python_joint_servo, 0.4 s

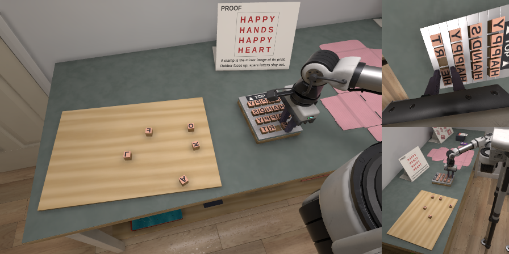R joints 92 98 -103 130 -92 76 -53, 559 -177 47, -1 0 -100, 100 0 -1, 25. Torso joints 662. Base. Camera 244 208 612, 55 -13 -83, -24 -97 0
arm.servo_j([1.604, 1.708, -1.794, 2.264, -1.604, 1.319, -0.919])
arm.gripper.move(0.025)
torso.move(0.662)
base.move(0.000, 0.000, 0.000)

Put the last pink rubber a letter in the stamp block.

arm.servo_j([1.610, 1.722, -1.759, 2.272, -1.573, 1.337, -0.919])
arm.gripper.move(0.026)
